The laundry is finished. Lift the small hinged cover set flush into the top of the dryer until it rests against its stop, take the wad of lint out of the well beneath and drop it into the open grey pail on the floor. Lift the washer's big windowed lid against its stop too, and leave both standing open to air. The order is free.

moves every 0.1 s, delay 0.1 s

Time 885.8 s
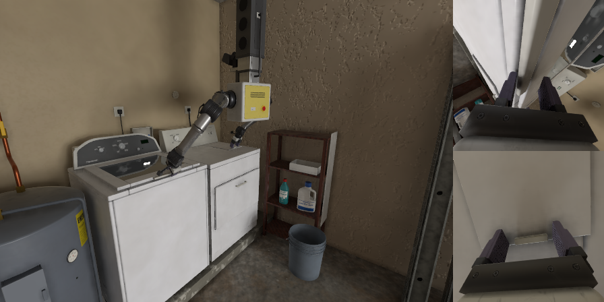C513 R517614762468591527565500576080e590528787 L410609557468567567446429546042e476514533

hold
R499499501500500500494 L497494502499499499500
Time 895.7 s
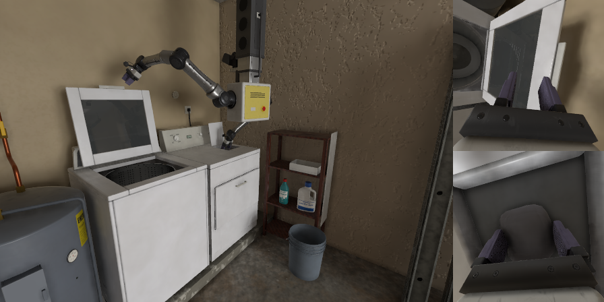C513 R495624781468591528568501573082e570531786 L319468632429570492438443553042e423436596

R500500500500500500494
R501500500500501500500
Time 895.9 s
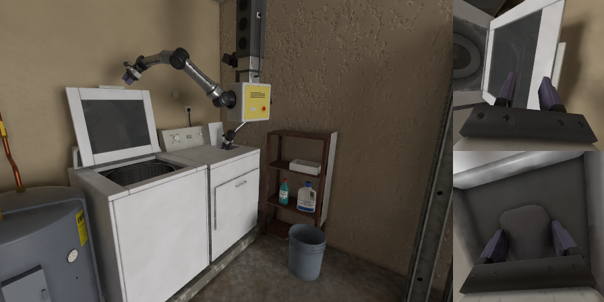C513 R495624781469591529568500573077e570531786 L319468632429570492438443553042e423436596

R501501500500501500494
hold
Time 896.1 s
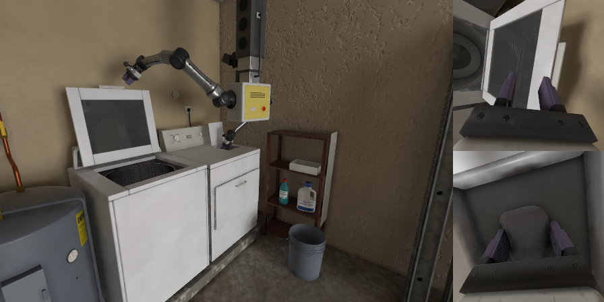C513 R495624781469591529568500573071e570531786 L319468632429570492438443553042e423436596

R500500501500500500494
hold
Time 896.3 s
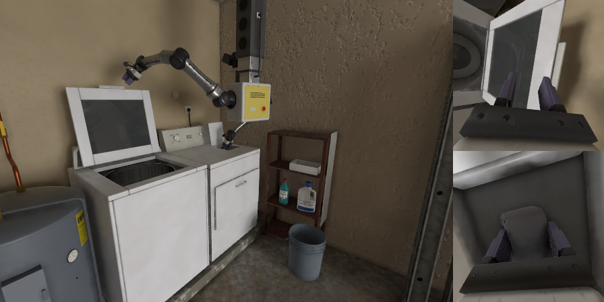C513 R495625781469591529569501573065e570531786 L319468632429570492438443553042e423436596

R500500500501500499494
hold
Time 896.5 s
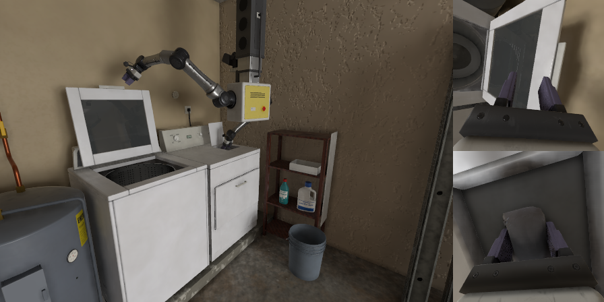C513 R495625781469591529569501573060e570531786 L319468632429570492438443553042e423436596

R500500500500499500494
hold
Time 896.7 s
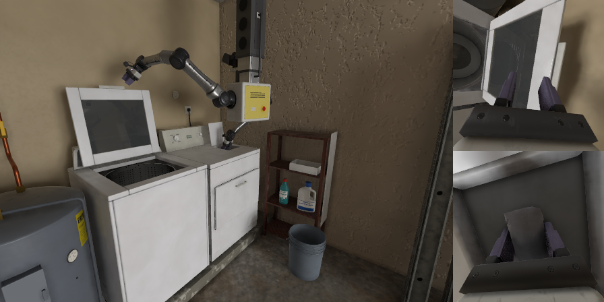C513 R495625781470591529569499573054e570531786 L319468632429570492438443553042e423436596

R500500500500500500494
hold
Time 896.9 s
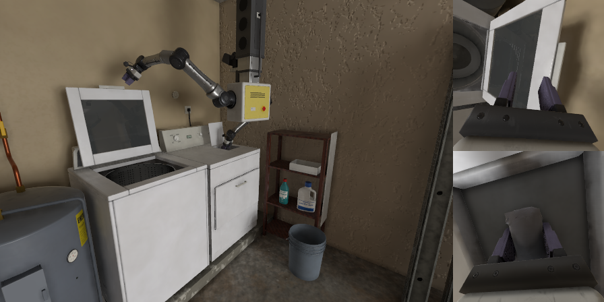C513 R495625781469591529568500573048e570531786 L319468632429570492438443553042e423436596

R499500500500500500494
hold
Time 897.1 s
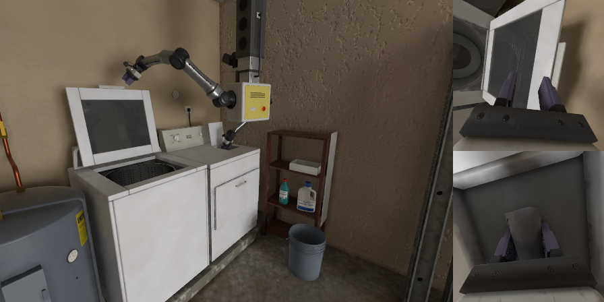C513 R495625781469591529568500573043e570531786 L319468632429570492438443553042e423436596

R500500500500500500494
hold
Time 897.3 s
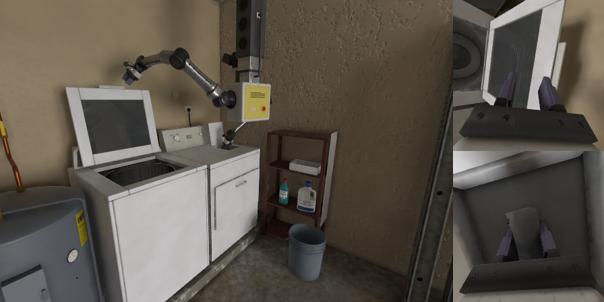C513 R495625781469591529568500573037e570531786 L319468632429570492438443553042e423436596

R500500500500500500494
hold
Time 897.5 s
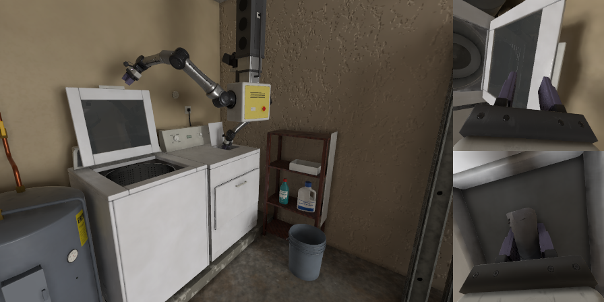C513 R495625781469591529568500573032e570531786 L319468632429570492438443553042e423436596

R500500500500500500494
hold
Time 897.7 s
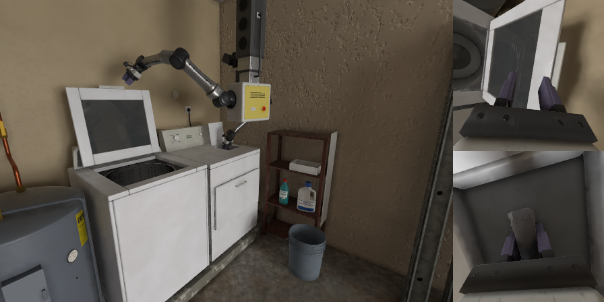C513 R495625781469591529568500573027e570531786 L319468632429570492438443553042e423436596

R501500500500500500494
hold
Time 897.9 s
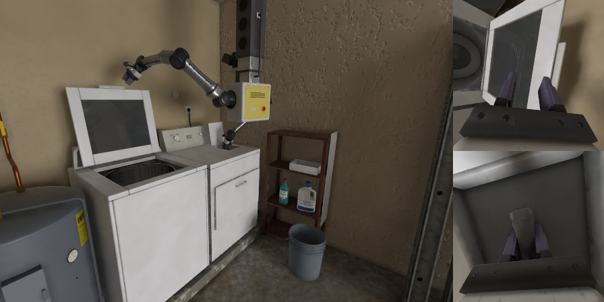C513 R495624781469591529568500573019e570531786 L319468632429570492438443553042e423436596

R500500500500500500494
hold
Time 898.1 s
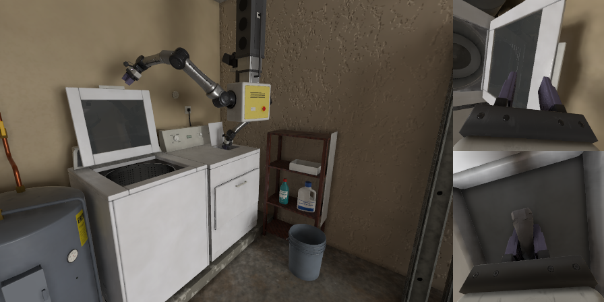C513 R495624781469591529568500573018e570531786 L319468632429570492438443553042e423436596

R500500500500500500495
hold
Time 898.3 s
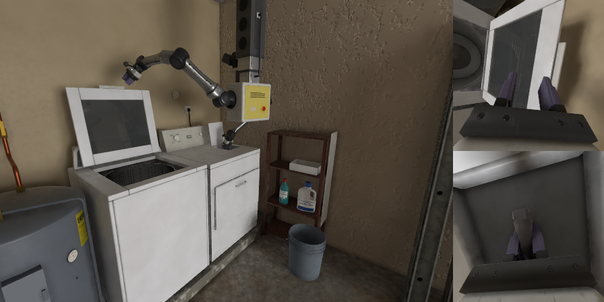C513 R495624781469591529568500573015e570531786 L319468632429570492438443553042e423436596

R500500500500500500495
hold
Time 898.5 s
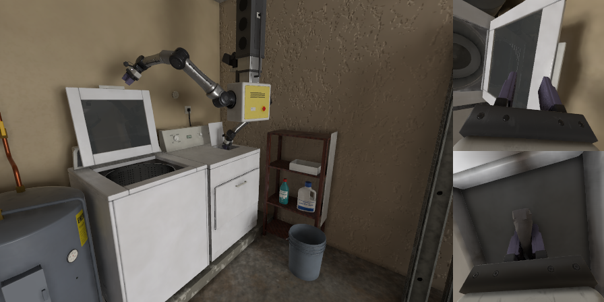C513 R495624781469591529568500573012e570531786 L319468632429570492438443553042e423436596

R500495500
R500484500
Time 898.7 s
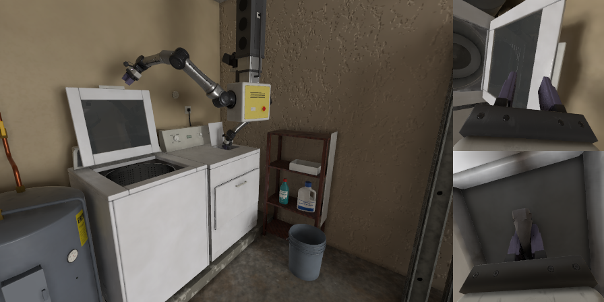C513 R495624781469591529568500573012e570531786 L319468632429570492438443553042e423436596

R500470500500500500496e505480507
R500459499e507473509
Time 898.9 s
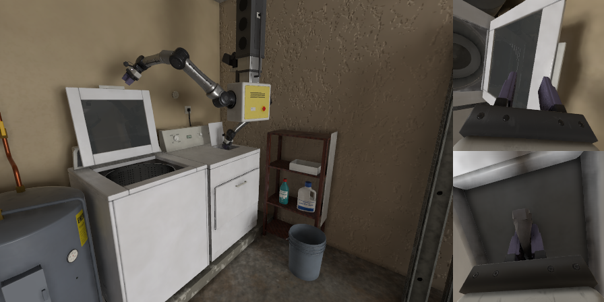C513 R495622781469591529568500573012e571530786 L319468632429570492438443553042e423436596

R501452497e509470509
R502450494e510470508
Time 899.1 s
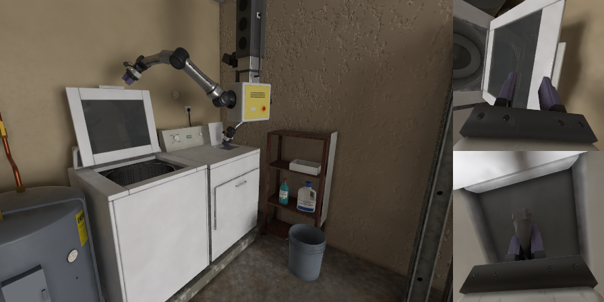C513 R495613781469591529568500573011e572524788 L319468632429570492438443553042e423436596

R502456491e508474506
R502467489
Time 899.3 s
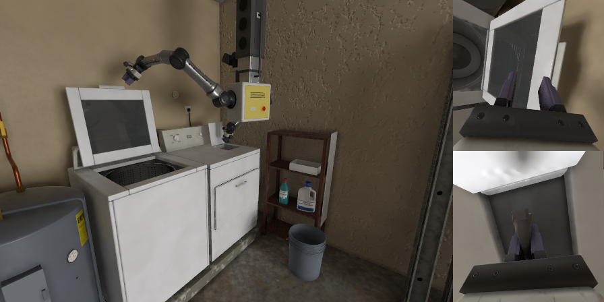C513 R495603780469591529568500573011e575518790 L319468632429570492438443553042e423436596

R502481490
R501492495
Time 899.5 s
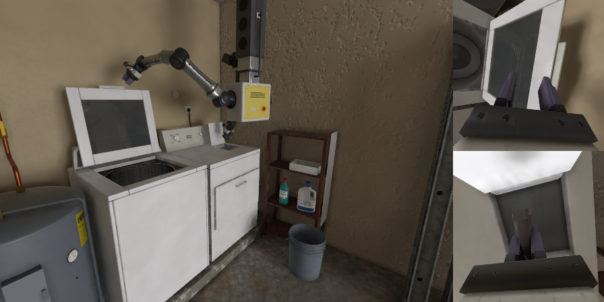C513 R496595778469591529568500573011e576514791 L319468632429570492438443553042e423436596

hold
hold
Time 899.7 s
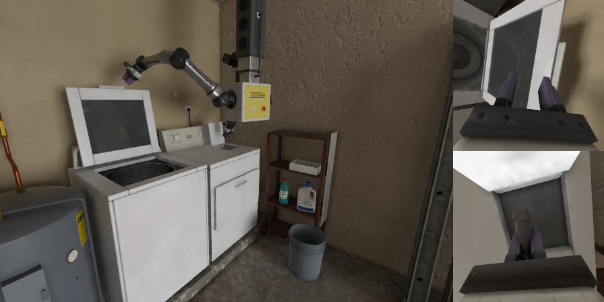C513 R496593776469591529568500573011e577513791 L319468632429570492438443553042e423436596

B499500500
B497500500
B492499500
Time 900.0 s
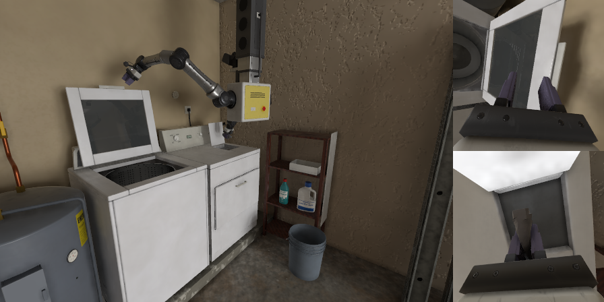C513 R496593776469591529568500573011e577513791 L319468632429570492438443553042e423436596

B487497499
B481496499
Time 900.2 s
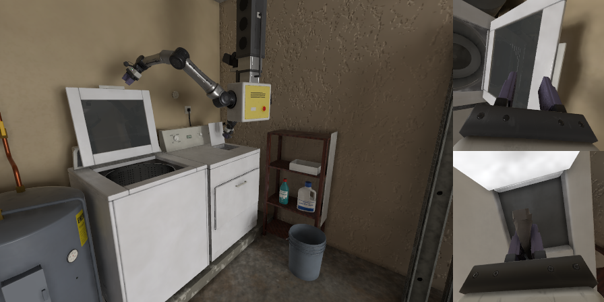C513 R497593775469591529568500573011e578513790 L320468631429570492438443553042e424436595

B476496499
B471495499
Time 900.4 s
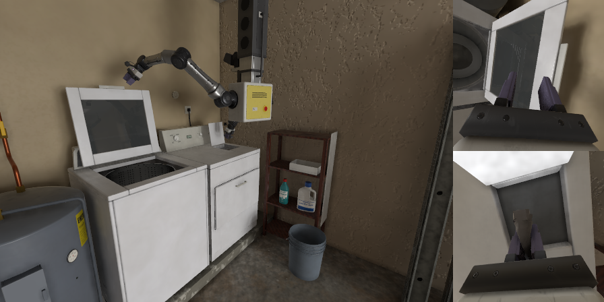C513 R500593773469591529568500573011e581513788 L323468629429570492438443553042e427436593

B465493498
B460492497
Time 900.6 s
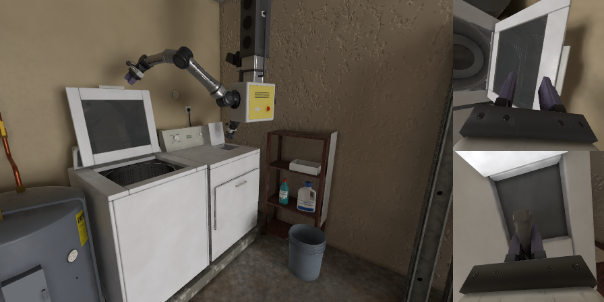C513 R504593769469591529568500573011e585513784 L327468625429570492438443553042e431436589

B456491497
B452490498
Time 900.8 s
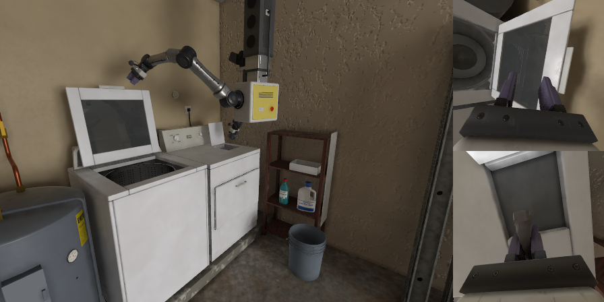C513 R512593764470591529569500573011e592513778 L333468621429570493438443554042e437436584

B447490498
B443489497
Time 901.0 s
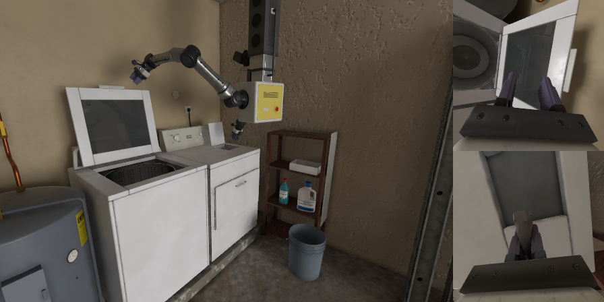C513 R520593758470591529569500572011e601513772 L341468615429570493438443554042e445436578

B440488496
B437487496
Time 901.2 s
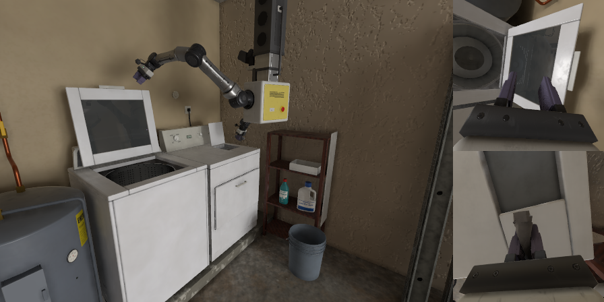C513 R529593750470591529569500572011e610513764 L350468608429570493438443554042e454436571

B434486496
B431485497
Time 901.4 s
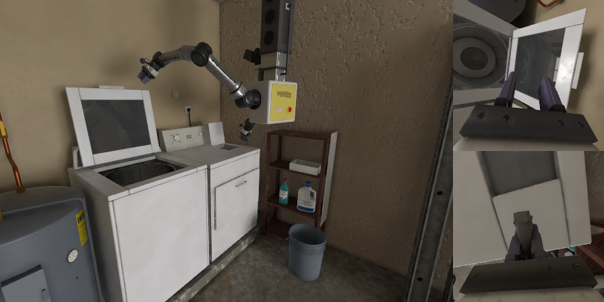C513 R540593742470591530570500572011e621513755 L360468601429570494439443554042e464436563

B429485497
B428485496
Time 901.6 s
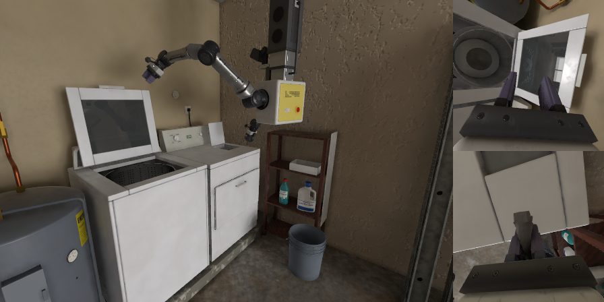C513 R552593733470591530570500571011e633513745 L371468593429570494439443555042e475436554

L500500500 B426484496
B425483496
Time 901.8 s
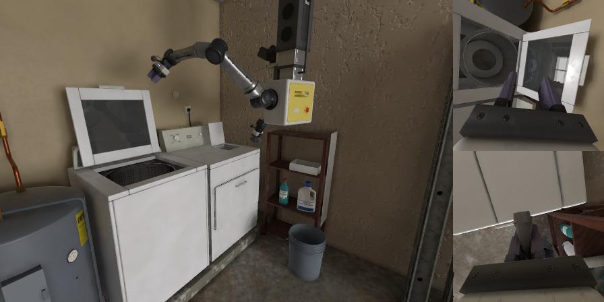C513 R564593723470591530570500571011e645513735 L383468584429570494439443555042e486436545

B424483496
B424483495
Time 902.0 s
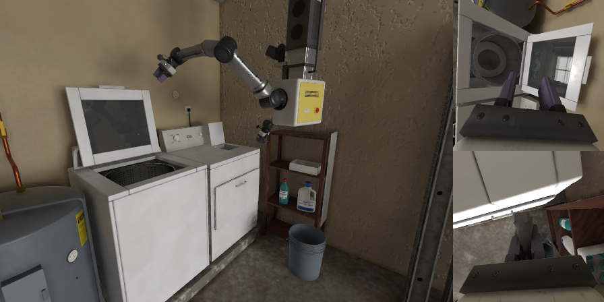C513 R578593713470591530571500571011e659513724 L395468575429570495440443555042e498436535

B425482496
B426482496
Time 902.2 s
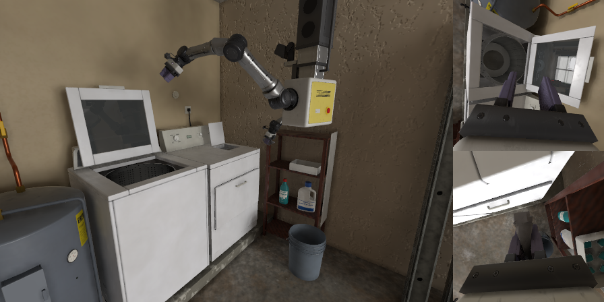C513 R591593702471591530571500570011e672513713 L407468566429570495440443556042e510436525

B427483496
B428483496
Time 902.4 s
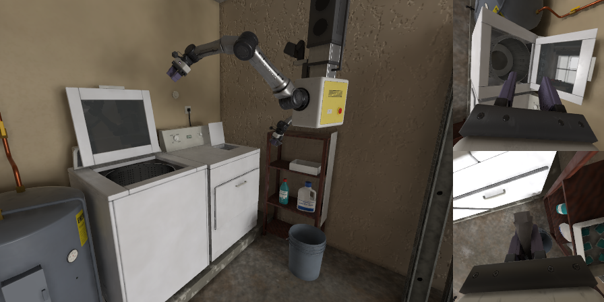C513 R604593692471591530572500570011e685513703 L420468557429570496440443556042e522436516

B430483496
B432483496
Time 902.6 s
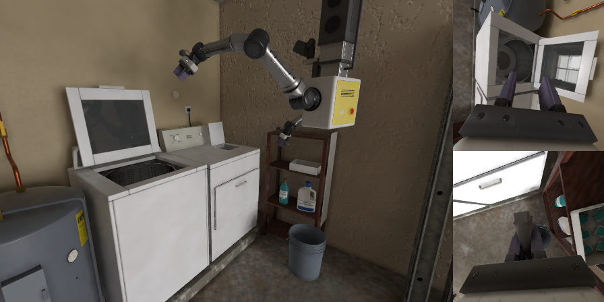C513 R616593682471591530572500569011e698513693 L432468548429570496441443557042e534436506

B435484497
B438484497
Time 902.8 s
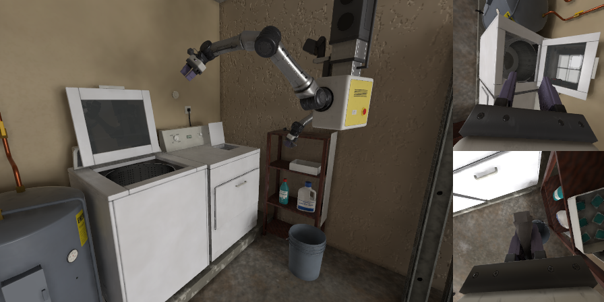C513 R629593673471591531572500569011e710513683 L443468540429570496441443557042e545436497

B441485497
B445486497
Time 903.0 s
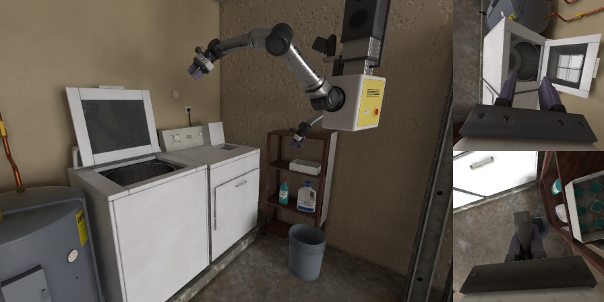C513 R639593664471591531573500569011e721513674 L453468532429570497441443557042e555436489

B449487497
B453488497
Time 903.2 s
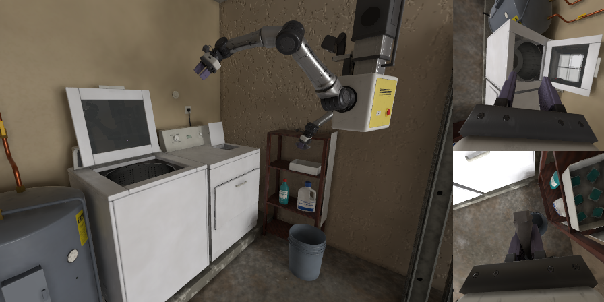C513 R649593656471591531573500568011e731513666 L462468525429570497441443557042e564436482

B457489498
B462489498
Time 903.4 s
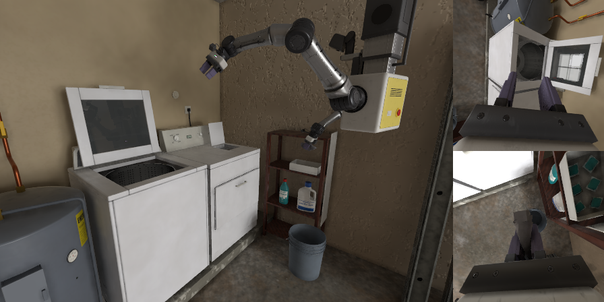C513 R658593650472591531573500568011e739513659 L470468519429570497442443558042e572436476

B467491498
B473493498
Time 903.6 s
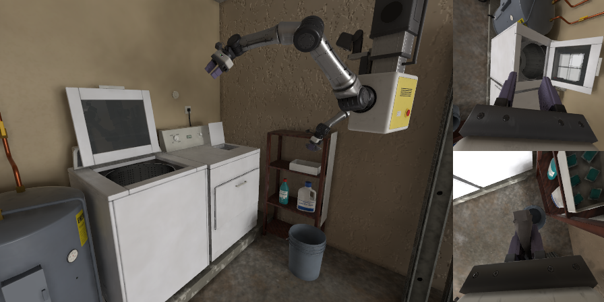C513 R665593644472591531574500568011e746513653 L477468514429570497442443558042e578436470

B478494499
B483495499
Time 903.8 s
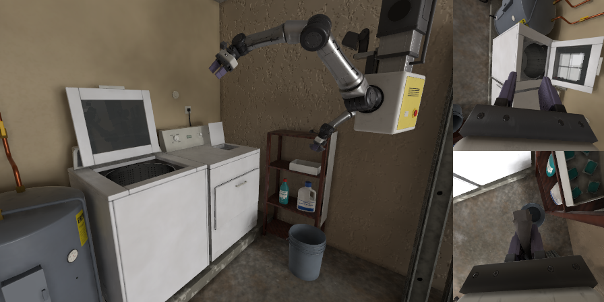C513 R670593640472591531574500568011e751513649 L482468511429570498442443558042e583436467

B488497499
B493498500
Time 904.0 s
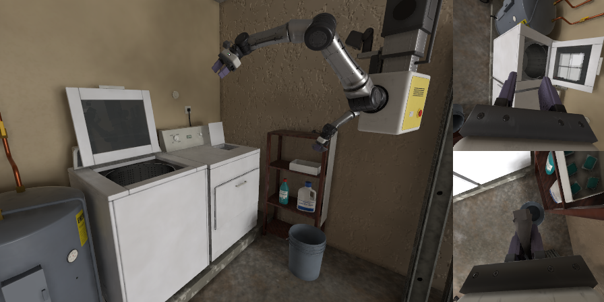C513 R673593638472591531574500567011e754513646 L485468509429570498442443558042e586436464

hold
hold
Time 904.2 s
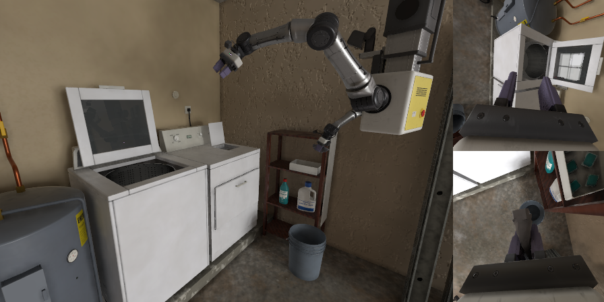C513 R674593637472591531574500567011e756513645 L486468508429570498442443558042e587436463

hold
hold
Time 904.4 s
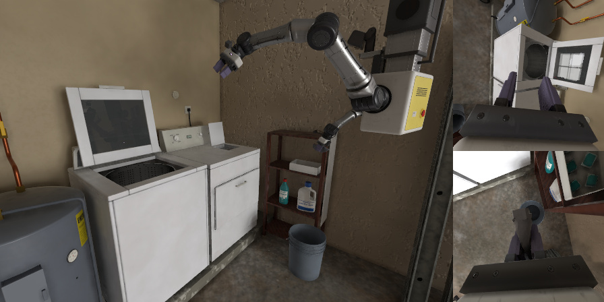C513 R674593637472591531574500567011e756513645 L486468508429570498442443558042e587436463

hold
R500501500 L500501500
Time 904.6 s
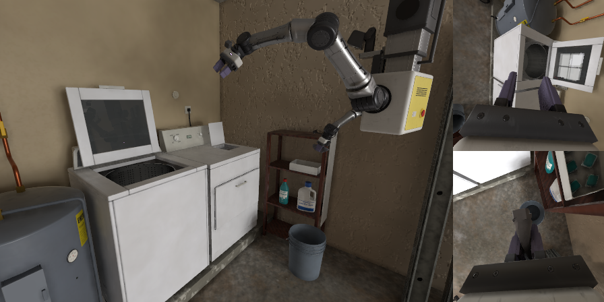C513 R674593637472591531574500567011e756513645 L486468508429570498442443558042e587436463

R500503500e500503500 L500503500e500503500
R500507500e500507500 L500507500e500507500
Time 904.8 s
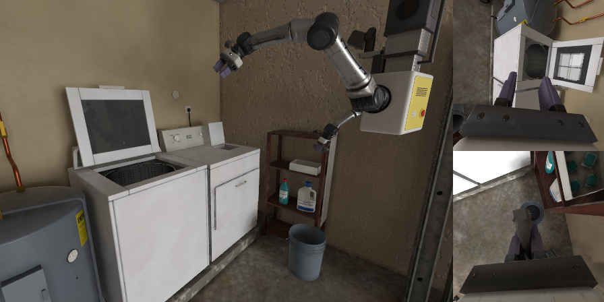C513 R674594637472591531574500567011e756513645 L486468508429570498442443558042e587436463

R500511500e500511500 L500511500e500512500
R500514500e500514500 L500514500e500515500
